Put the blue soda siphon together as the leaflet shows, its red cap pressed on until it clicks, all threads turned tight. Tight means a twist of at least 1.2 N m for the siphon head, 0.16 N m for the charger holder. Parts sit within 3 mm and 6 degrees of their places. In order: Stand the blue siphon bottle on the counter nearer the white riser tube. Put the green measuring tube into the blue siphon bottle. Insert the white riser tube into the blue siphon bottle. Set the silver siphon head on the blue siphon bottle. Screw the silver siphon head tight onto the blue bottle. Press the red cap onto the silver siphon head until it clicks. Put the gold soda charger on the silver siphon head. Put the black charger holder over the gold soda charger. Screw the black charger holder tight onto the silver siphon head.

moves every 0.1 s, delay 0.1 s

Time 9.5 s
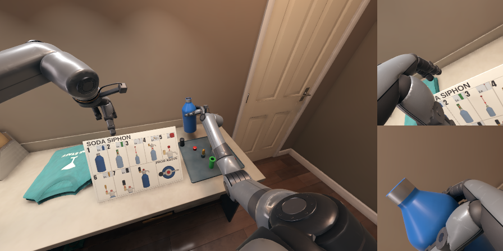C536 R503603440410523538539500592095t516490623i529603624m506601625r483600621e544609310 L426565346500600500548500413096t517513622i529394623m506393625r487460567e390532250 E471535

R547498523500518500500
R547498523500518500500t504539503i498477503m500488500r500492501
R544498522501517499500
R539499520501516499500t505541503i498476503m500487500r500492501
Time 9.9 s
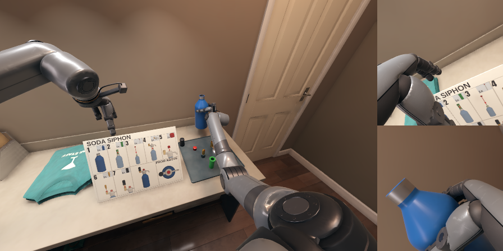C536 R525603451424523561562500578094t516491623i529601624m506601625r483600621e541605313 L426565346500600500548500413096t517513622i529394623m506393625r487460567e390532250 E471535

R530505515500513500500
R518512510500508500500t504542502i498476503m500486500r500491502
R509519505500505499500t504544502r500491501
R503522501
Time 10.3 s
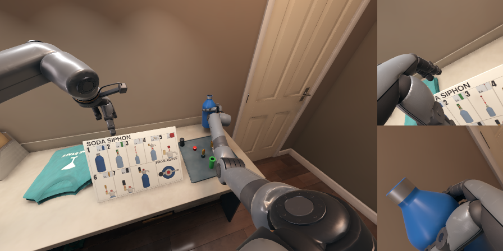C536 R538607458435522572574500567093t517491623i529601624m506601625r483600621e537599318 L426565346500600500548500413096t517513622i529394623m506393625r487460567e390532250 E471535

R500524498
R500523498
R500519499
R500514499
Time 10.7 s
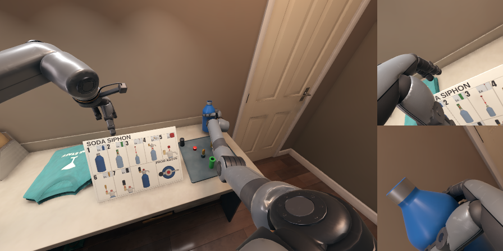C536 R538619458436523573575500566093t517491623i529601624m506601625r483600621e538598319 L426565346500600500548500413096t517513622i529394623m506393625r487460567e390532250 E471535

R499508499
R500506499
R500505498
Rt502543502i498475504m500485500r500491502
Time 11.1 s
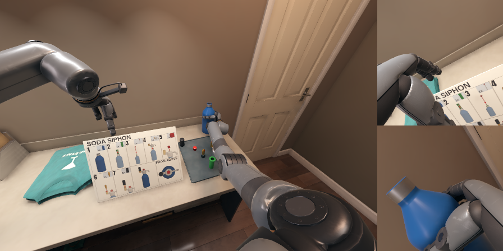C536 R539622459436522573575499566093t518491623i529602624m506601625r483600621e539596321 L426565346500600500548500413096t517513622i529394623m506393625r487460567e390532250 E471535

hold
hold
R500500501500500500500i498474504r500492501
hold
hold
